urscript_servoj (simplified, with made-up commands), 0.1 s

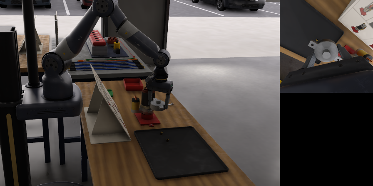R joints 26 45 79 0 57 -77, 507 -219 182, -1 1 -100, -77 64 1, 71. Torso joints 587. Base. Camera 40 -1538 783, 26 90 -36, 97 -26 4
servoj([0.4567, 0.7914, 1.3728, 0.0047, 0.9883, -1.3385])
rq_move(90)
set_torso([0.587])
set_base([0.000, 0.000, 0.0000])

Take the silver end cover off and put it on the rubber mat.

servoj([0.5377, 0.8722, 1.3095, -0.0005, 0.9668, -1.4159])
rq_move(113)
set_base([0.000, 0.000, 0.0002])
